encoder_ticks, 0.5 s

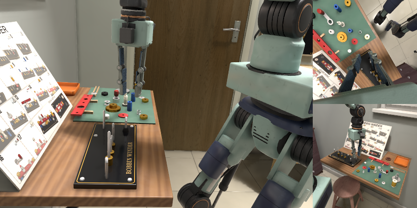R joints -11 28 -39 120 27 41 -92, 411 -150 917, 0 1 -100, -73 69 0, 32. Torso joints 360. Base. Camera 689 492 1137, -46 -81 -35, -88 47 7
1919,2363,1604,3412,2355,2517,1002,32,360,0,0,2048

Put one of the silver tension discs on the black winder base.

2125,2373,1620,3433,2363,2486,792,32,360,0,0,2048
